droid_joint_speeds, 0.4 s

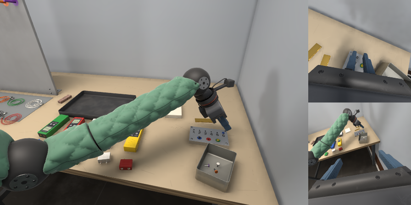R joints -1 26 -13 140 -136 68 -10, 572 -109 276, 57 66 -49, 74 -67 -3, 110. L joints 31 5 2 75 22 -74 150, 983 267 73, 52 -27 -81, -45 -89 1, 20. Torso joints 845. Camera 560 -88 479, 33 79 -52, 92 -40 -3

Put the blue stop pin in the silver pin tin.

[0.00, 0.00, 0.00, 0.00, 0.00, 0.00, 0.00, 0.00, 0.03, 0.00, 0.02, -0.21, 0.01, 0.17, -0.09, 0.82, 0.000]
